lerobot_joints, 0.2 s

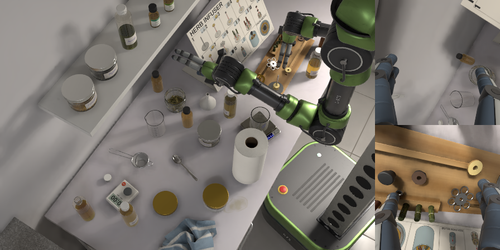R joints -21 0 82 -34 -74 -94, 466 -116 48, 0 12 -99, -55 83 10, 126, tips 0 -76 145, 12 74 147, -12 74 147. L joints 22 -10 121 21 -84 4, 549 335 305, 92 14 -36, -27 -43 -86, 126, tips 0 75 145, 12 -74 147, -12 -74 147. Torso joints 751. Base. Camera -200 951 1588, 39 -30 -87, -68 -74 -5
{"right_j1.pos": -21.4, "right_j2.pos": 0.1, "right_j3.pos": 82.4, "right_j4.pos": -34.1, "right_j5.pos": -74.0, "right_j6.pos": -93.9, "right_grip.pos": 100, "right_thumb_x.pos": 0.0, "right_thumb_y.pos": -75.9, "right_thumb_z.pos": 145.4, "right_index_x.pos": 11.5, "right_index_y.pos": 73.9, "right_index_z.pos": 146.5, "right_middle_x.pos": -11.5, "right_middle_y.pos": 73.9, "right_middle_z.pos": 146.5, "left_j1.pos": 21.8, "left_j2.pos": -10.3, "left_j3.pos": 121.5, "left_j4.pos": 21.1, "left_j5.pos": -83.8, "left_j6.pos": 3.5, "left_grip.pos": 100, "left_thumb_x.pos": 0.0, "left_thumb_y.pos": 75.2, "left_thumb_z.pos": 145.4, "left_index_x.pos": 11.5, "left_index_y.pos": -74.1, "left_index_z.pos": 146.5, "left_middle_x.pos": -11.5, "left_middle_y.pos": -74.1, "left_middle_z.pos": 146.5, "t1.pos": 751.0, "forward.pos": 0.0, "left.pos": 0.0, "turn_left.pos": 0.0}

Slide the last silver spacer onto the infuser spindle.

{"right_j1.pos": -20.2, "right_j2.pos": -0.7, "right_j3.pos": 89.7, "right_j4.pos": -31.5, "right_j5.pos": -79.5, "right_j6.pos": -99.0, "right_grip.pos": 100, "right_thumb_x.pos": 0.0, "right_thumb_y.pos": -73.9, "right_thumb_z.pos": 146.4, "right_index_x.pos": 11.5, "right_index_y.pos": 74.3, "right_index_z.pos": 146.4, "right_middle_x.pos": -11.5, "right_middle_y.pos": 74.3, "right_middle_z.pos": 146.1, "left_j1.pos": 21.9, "left_j2.pos": -10.4, "left_j3.pos": 121.6, "left_j4.pos": 21.2, "left_j5.pos": -83.9, "left_j6.pos": 3.5, "left_grip.pos": 100, "left_thumb_x.pos": 0.0, "left_thumb_y.pos": 75.2, "left_thumb_z.pos": 145.4, "left_index_x.pos": 11.5, "left_index_y.pos": -74.1, "left_index_z.pos": 146.5, "left_middle_x.pos": -11.5, "left_middle_y.pos": -74.1, "left_middle_z.pos": 146.5, "t1.pos": 750.9, "forward.pos": 0.1, "left.pos": -0.1, "turn_left.pos": 0.0}
